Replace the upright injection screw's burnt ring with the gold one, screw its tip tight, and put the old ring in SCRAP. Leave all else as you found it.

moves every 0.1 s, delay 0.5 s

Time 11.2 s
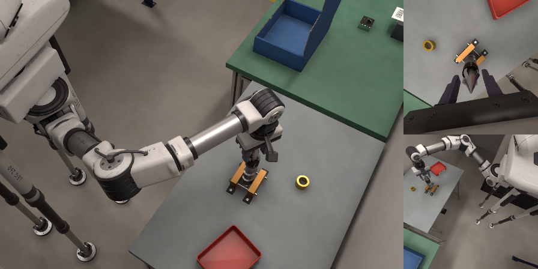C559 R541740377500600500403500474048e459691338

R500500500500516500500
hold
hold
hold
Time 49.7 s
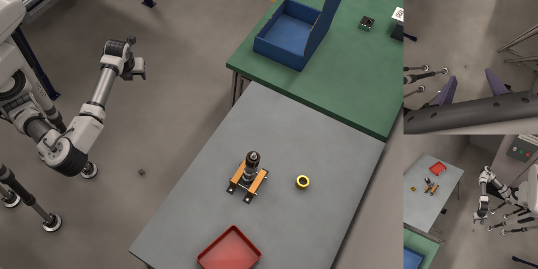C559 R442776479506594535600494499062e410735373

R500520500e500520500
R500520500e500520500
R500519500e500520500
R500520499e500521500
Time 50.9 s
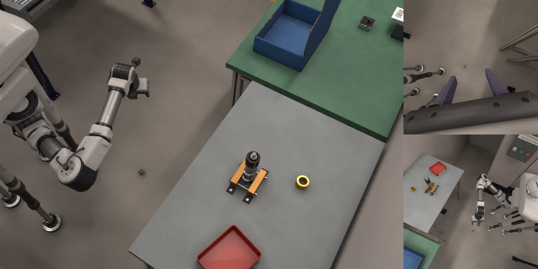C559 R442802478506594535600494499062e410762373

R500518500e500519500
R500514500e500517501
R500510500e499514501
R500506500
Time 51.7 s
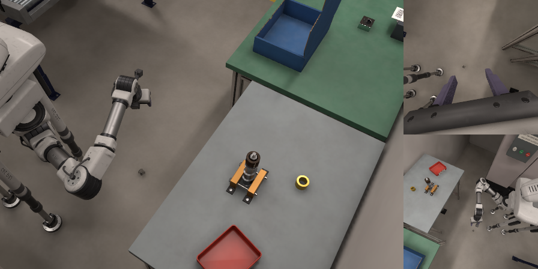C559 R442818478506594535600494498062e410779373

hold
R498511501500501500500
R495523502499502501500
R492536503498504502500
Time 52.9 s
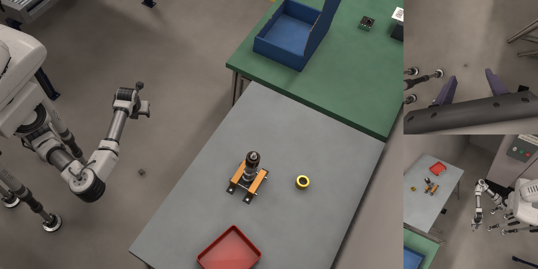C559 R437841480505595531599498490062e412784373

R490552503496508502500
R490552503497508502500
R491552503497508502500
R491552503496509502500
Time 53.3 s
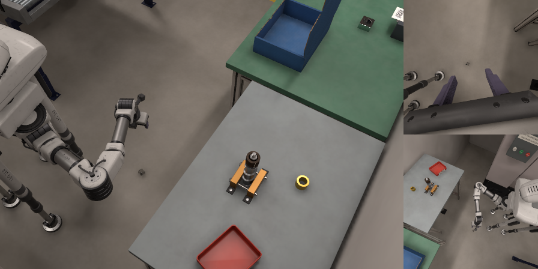C559 R433864482504597526598501479062e417789377

R491552503496509502500
R491553502496508502500
R491553502496508502500
R492552503496508501500
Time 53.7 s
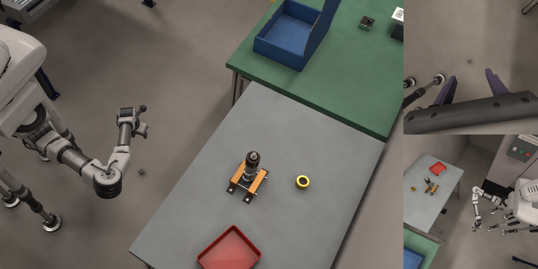C559 R428886483503598520595504468062e424800383

R492552502496509501500
R493553502496508501500
R493553502497508501500
R493552502497508501500
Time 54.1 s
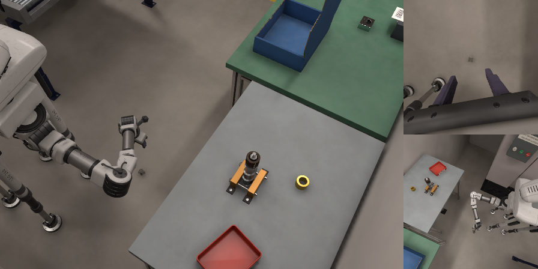C559 R424912484502599513589504455062e428819393

R494552501497507501500
R495552501497507501500
R496551501497507501500
R496546501497505500500
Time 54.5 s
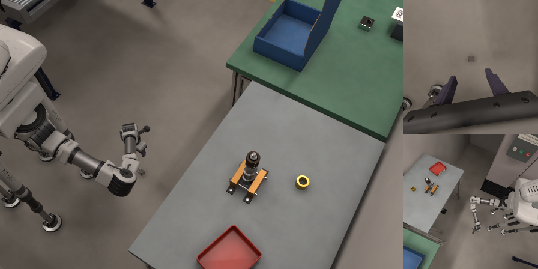C559 R421935485501600508583503444062e427835400

R497539500498504500500
R499530500499504500500
R500522500
R500512500
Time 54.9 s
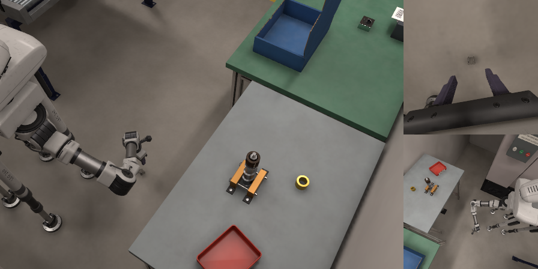C559 R419954485500600503577502436062e424846405

R500504500500500500500
hold
hold
R500508499500502500492
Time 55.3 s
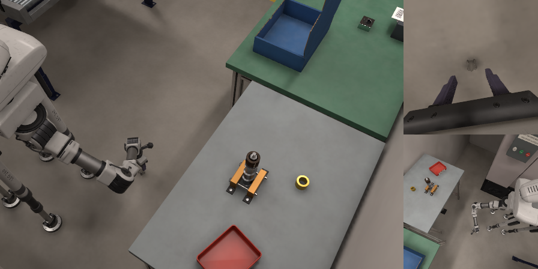C559 R418970485500600500573500431062e420857412

R499517498500504500500
R499524498500505500500
R499525499500504500500
R499523500
R500520499500501500500
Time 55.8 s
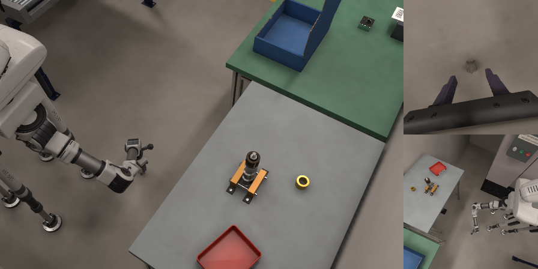C559 R418972485500600500573500431062e419858413

R500517500
R500514500
hold
hold
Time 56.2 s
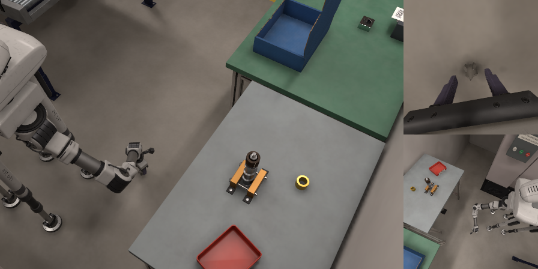C559 R418981485500600500568501427054e415864416

R501500500
hold
R500500500500500500460
R499500500500500500460
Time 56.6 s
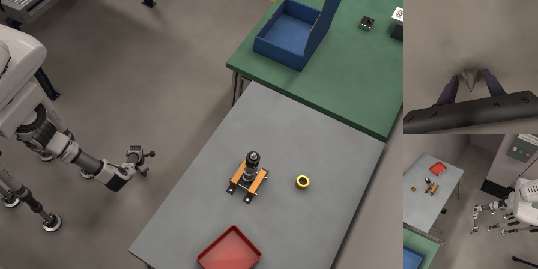C559 R418989485499600500568501426054e412868419

R500500499500500500460
R500500500500500500460
R500500500500500500464
hold
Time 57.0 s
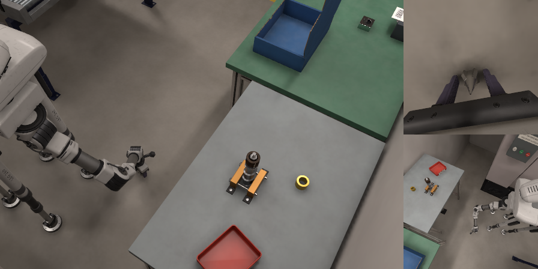C559 R418989485500600500568500426054e412868419

R500498500
R500490500
R501479500
R502467500
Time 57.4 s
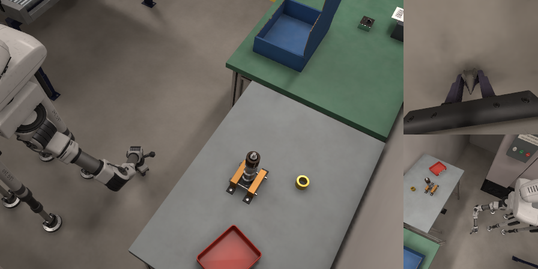C559 R418989485500600500568500426031e412868419

R503458499
R506451496
R508448495
R511446493
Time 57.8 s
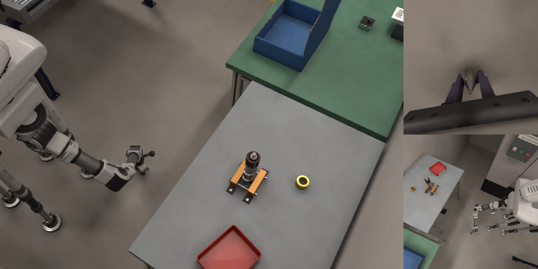C559 R418986485500600500568500426030e413867418

R513446492
R514447491
R515448491
R516448490
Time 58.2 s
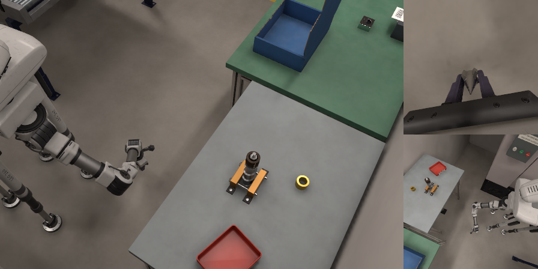C559 R420968483500600501568500426030e418858411

R516448489
R517449489
R517449489
R518449488
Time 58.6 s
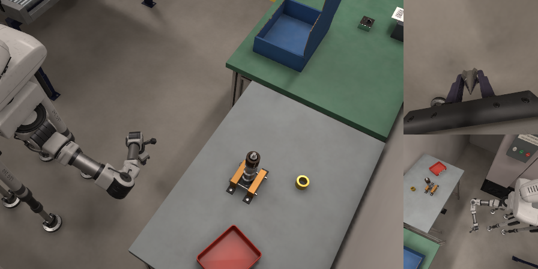C559 R426942480500600501568501426030e424841399

R519449488
R519450488
R519450488
R519450488
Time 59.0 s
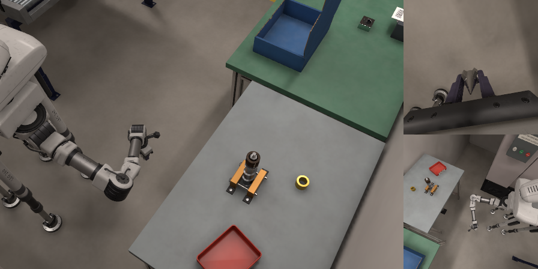C559 R432922476500600500568501426030e425830393

R519450487
R519450487
R520450487
R520450487
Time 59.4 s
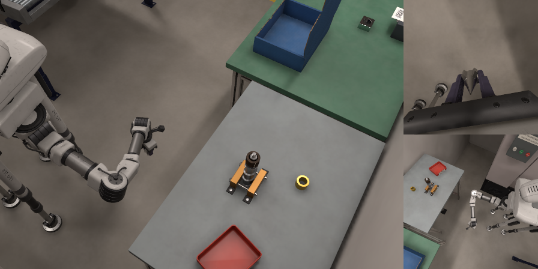C559 R440900470500600500568501426030e425815386

R520450487
R520450487
R521451487
R521451486
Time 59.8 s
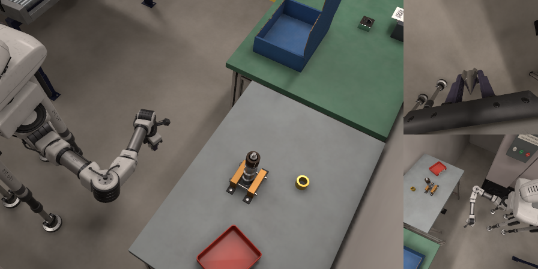C559 R448879465500600500567501426030e422802381

R520452486
R518458488
R515465491
R512474493
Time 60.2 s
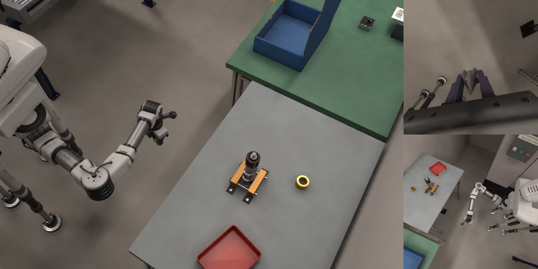C559 R457857460500600500567501426030e418791378

R508482495
R504490497
hold
hold
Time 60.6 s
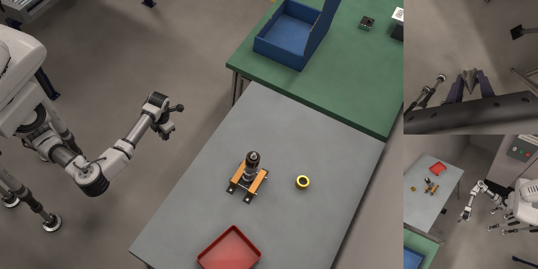C559 R465836454500600500567501426030e415780378

hold
hold
hold
R500498500
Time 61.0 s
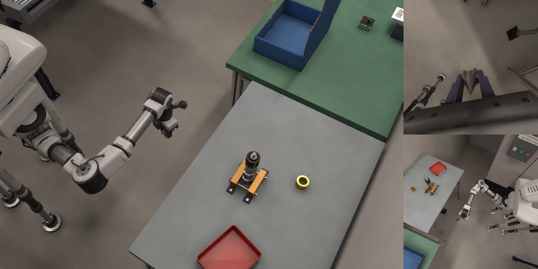C559 R468831453500600500567500426030e415778378

R500494500e501497500
R501490500e501492500
R501486500e501486500
R500483500e500482500
R500479500e500479500
R500476500e500477500
R500472500e499475500
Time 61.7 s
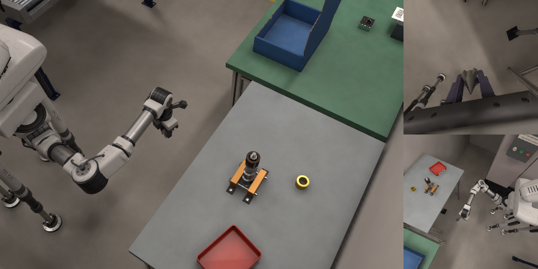C559 R468830453500600500567500426030e415777378

R500473500e499475501
R500476500e500478500
R500479500e500479500
R500479501e500479500
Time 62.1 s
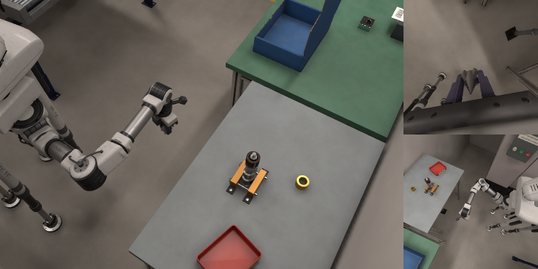C559 R468822452500600500567500426030e415768378

R500480500e500480500
R500479500e500480500
R500480500e500480500
R500480500e500480500
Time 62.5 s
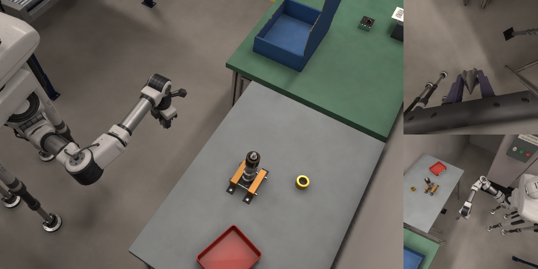C559 R468812452500600500567500426030e415760379

R500480500e500480500
R499480500e500480500
R499480500e500480500
R500479500e500479500
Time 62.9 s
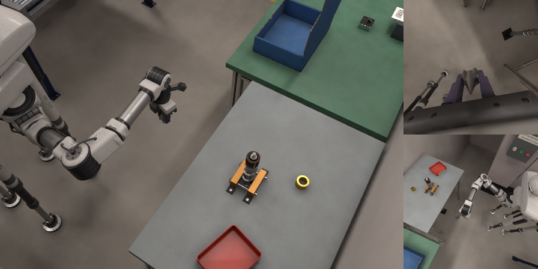C559 R468803453500600500567500426030e415752379

R500479500e500479500
R500479500e500479500
R500478500e500479500
R500479500e500479500
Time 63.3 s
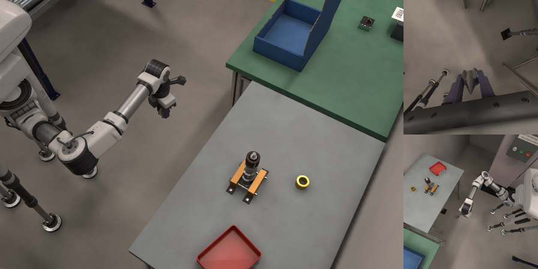C559 R468794453500600500567500426030e415741379

R500479500e500479500
R500480500e500479500
R500479500e500479500
R500479500e500479500
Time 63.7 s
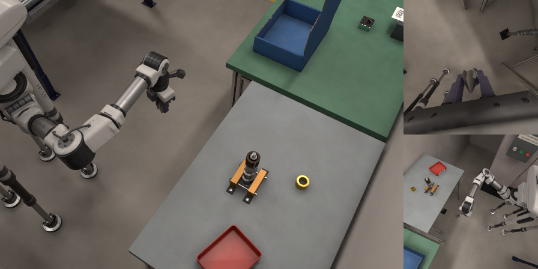C559 R468786453500600500567500426030e415734379

R500479500e500479500
R500478500e500479500
R500478500e500479500
R500478500e500479500
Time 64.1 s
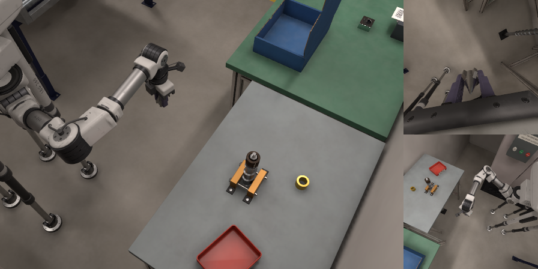C559 R468777453500600500567500426030e415725379

R500479500e500479500
R500479500e500479500
R500479500e500479500
R500481500e500480500
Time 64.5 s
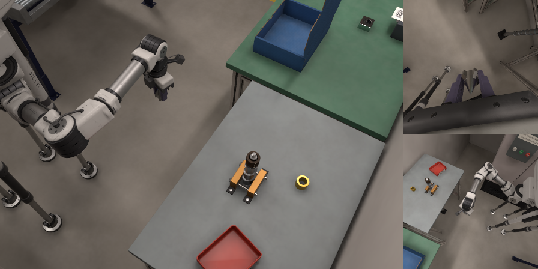C559 R468768453500600500567500426030e415716379

R500484500e500482499
R500488500e500486499
R500492500e500491500
hold
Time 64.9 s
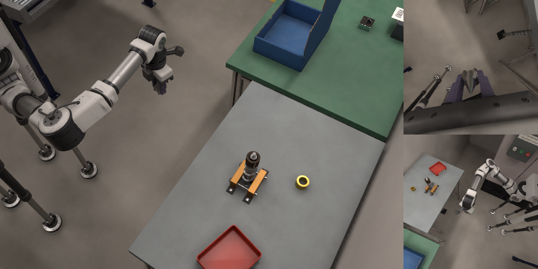C559 R468759453500600500567500426030e415707379

hold
hold
hold
B503499500
